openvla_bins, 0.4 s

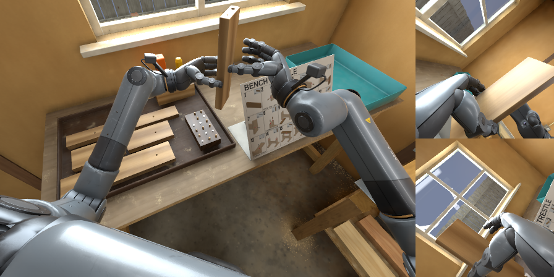R 83 -198 463, -91 -34 23, 41 -74 54, 92, tips 17 -8 124, 29 101 125, 6 101 125, -17 101 121. L 42 -176 527, 92 32 -24, -40 74 -54, 63, tips 17 -7 124, 27 -86 125, 6 -87 124, -16 -87 120. Base. Camera 1498, 0 -60 -80

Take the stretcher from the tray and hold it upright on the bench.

106 119 133 129 128 127 246 128 128 128 128 128 128 128 128 128 128 128 128 128 128 128 128 128 128 128 128 128 128 128 128 128 128 128 128 127 128 129 128 128 128
